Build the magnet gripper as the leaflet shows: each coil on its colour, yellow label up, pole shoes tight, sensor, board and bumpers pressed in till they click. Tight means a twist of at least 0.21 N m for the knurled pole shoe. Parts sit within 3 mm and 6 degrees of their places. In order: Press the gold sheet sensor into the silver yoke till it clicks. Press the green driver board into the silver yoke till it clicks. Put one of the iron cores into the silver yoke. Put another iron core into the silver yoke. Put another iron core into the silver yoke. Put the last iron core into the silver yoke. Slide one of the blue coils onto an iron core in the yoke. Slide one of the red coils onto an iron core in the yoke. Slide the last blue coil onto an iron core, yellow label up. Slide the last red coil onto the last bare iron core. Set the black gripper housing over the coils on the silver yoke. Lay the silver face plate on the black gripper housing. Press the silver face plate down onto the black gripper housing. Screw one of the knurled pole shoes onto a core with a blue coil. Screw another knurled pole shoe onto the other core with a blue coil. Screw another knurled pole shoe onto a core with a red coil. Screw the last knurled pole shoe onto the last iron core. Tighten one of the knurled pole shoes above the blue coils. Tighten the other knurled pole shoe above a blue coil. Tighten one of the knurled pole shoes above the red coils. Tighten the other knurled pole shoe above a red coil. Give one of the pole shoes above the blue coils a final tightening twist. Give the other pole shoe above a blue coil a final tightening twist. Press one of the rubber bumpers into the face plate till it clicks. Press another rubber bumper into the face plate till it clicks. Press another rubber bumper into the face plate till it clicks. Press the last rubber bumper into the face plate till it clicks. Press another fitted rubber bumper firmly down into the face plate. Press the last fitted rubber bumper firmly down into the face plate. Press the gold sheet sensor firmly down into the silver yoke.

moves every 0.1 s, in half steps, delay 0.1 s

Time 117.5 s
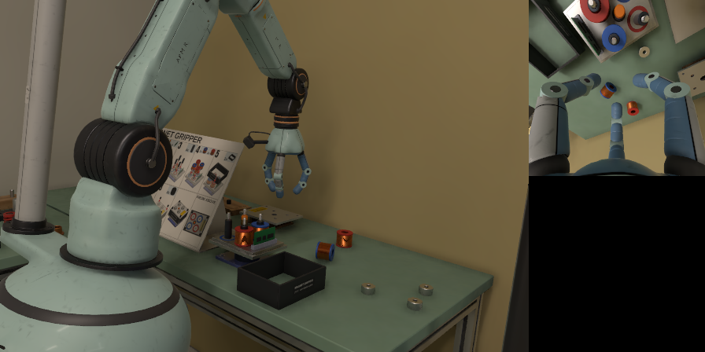C512 R519573551500600500526500597050t500467647i528517647m472516647e478457494

R522504498502488504500t500493500i506503500m494504500
R545508498504476509500t500490500i509505500m491505500
R556518495507462516500
R556528495512450520500
R551532495514446520500
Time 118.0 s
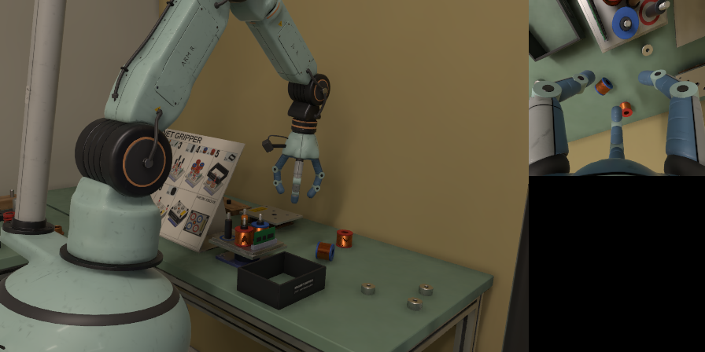C512 R529576550488599505499495600068t500458647i536521647m463521647e488462497

R546530496517444519500
R543528497520444518500
R541528496522446517500
R541528496526448515500
R541528496529448514500
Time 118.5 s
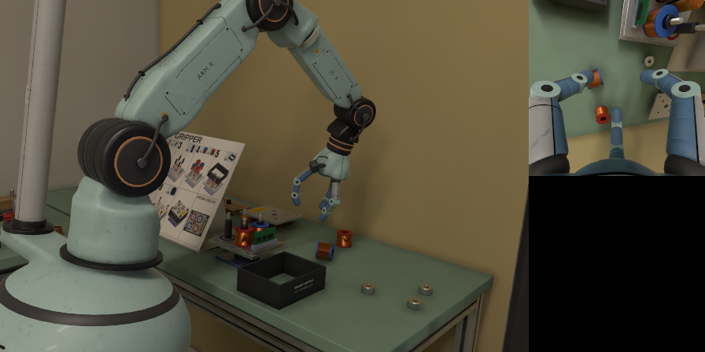C512 R539583549469594511457475587070t500457647i537522646m463521647e501472500

R541530496531448515500
R541534496532450513500
R543538497534452512500
R546540496534454512500
R541544496529464510500
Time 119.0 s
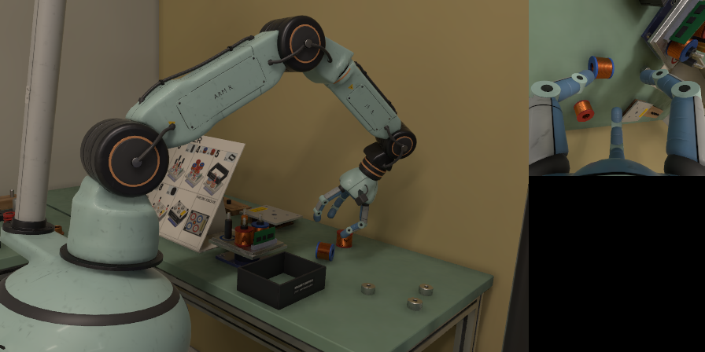C512 R550592549449584519430447547070t500457647i537522646m463521647e517490501

R531542497522476506500
R517526498512488502500
hold
hold
R500500500500500500500
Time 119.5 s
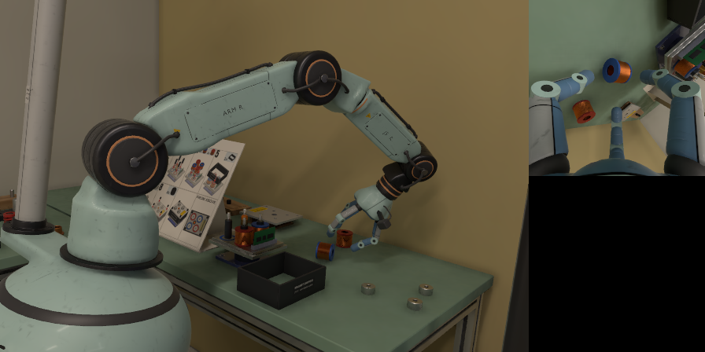C512 R556598548442579522426438527070t500457647i537522646m463521647e526504501

R500502500
Rt500508500i497498500m503499500
Rt500504502
Rt500506501
Rt500513496
